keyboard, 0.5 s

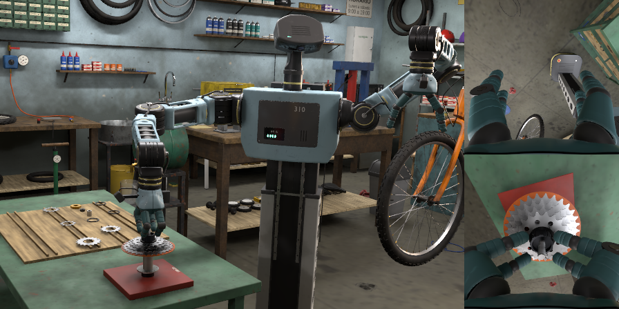R -200 471 1368, -1 100 -1, -36 1 93, 30, tips 19 -24 109, 19 23 110, -19 24 110, -19 -23 109. L 490 151 1423, 0 100 0, -97 0 24, 112, tips 19 66 131, 19 -66 131, -19 -66 131, -19 66 131. Base. Camera 595, 1 17 98, 100 -4 0

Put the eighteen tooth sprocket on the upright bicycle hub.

R> d1 r58
